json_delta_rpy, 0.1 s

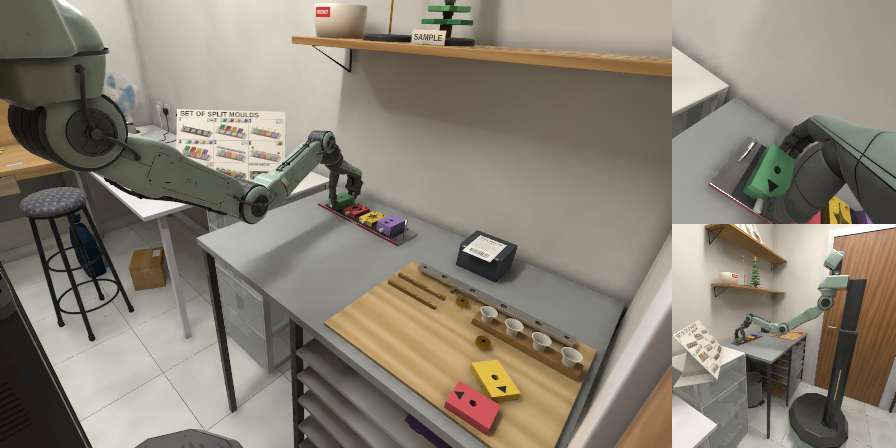R 855 155 50, 2 1 -100, 100 -5 2, 72, tips 19 10 149, 31 101 150, 8 102 150, -13 51 67. Base. Camera -36 -655 594, 64 60 -48, 70 -71 3

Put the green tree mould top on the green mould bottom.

{"arm": {"position": {"x": 0.0, "y": 0.0, "z": 0.7}, "grip": 0.63}}
